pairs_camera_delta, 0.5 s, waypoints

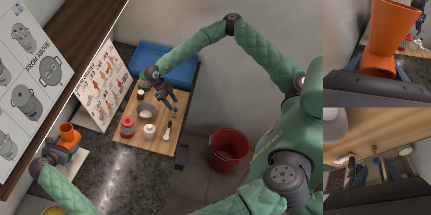R 60 -17 1726, 51 73 46, 40 -67 63, 54. L -418 164 1463, 26 -36 90, 94 32 -14, 78. Camera 1389, 10 -65 -76

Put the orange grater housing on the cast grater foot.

R: position x=+0 y=+0 z=+0 rotation rx=-0.1 ry=+0.0 rz=+0.0 | L: position x=+0 y=+1 z=+1 rotation rx=+0.2 ry=-0.1 rz=+0.0 grip=-15
